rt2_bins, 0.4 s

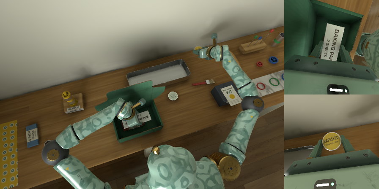R 766 -456 123, 72 0 -69, 2 -100 2, 58. L 476 38 94, 0 -35 -94, -100 -1 0, 54. Base. Camera 204 109 962, 41 -14 -90, -31 -95 0

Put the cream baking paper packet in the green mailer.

0 128 128 128 128 128 128 125 129 127 90 128 128 128 136 128 128 128
